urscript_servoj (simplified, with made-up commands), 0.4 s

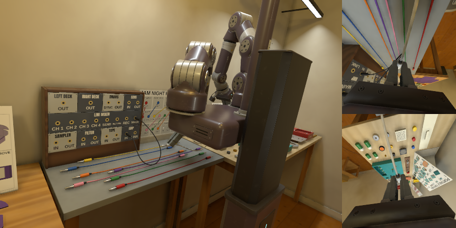R joints 17 2 28 138 88 -38 -19, 256 -395 297, -1 -64 -77, 100 -1 0, 12. L joints -58 57 16 99 140 -45 -9, 292 9 115, 16 61 -78, -97 25 0, 12. Torso joints 826. Base. Camera -372 647 456, 72 -66 -21, -65 -75 12
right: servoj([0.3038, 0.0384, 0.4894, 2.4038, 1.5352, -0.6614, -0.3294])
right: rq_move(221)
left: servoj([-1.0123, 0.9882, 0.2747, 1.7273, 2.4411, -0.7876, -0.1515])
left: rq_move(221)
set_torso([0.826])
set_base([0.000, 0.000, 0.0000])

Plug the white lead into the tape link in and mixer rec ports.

right: servoj([0.2919, 0.0439, 0.4852, 2.4014, 1.5482, -0.6635, -0.3313])
right: rq_move(254)
left: servoj([-0.9519, 0.7874, 0.2584, 1.8497, 2.1765, -0.8021, -0.3040])
left: rq_move(254)
